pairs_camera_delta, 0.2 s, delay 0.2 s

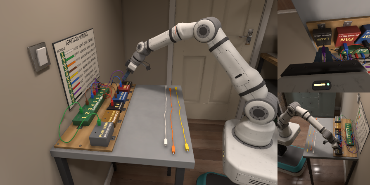R -89 -95 1127, -54 71 45, -13 46 -88, 11. Base. Camera 1350, -4 -89 -46

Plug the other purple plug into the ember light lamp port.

position x=+0 y=+10 z=+4 grip=-10 | base forward=+0 left=+0 turn_left=+0.0
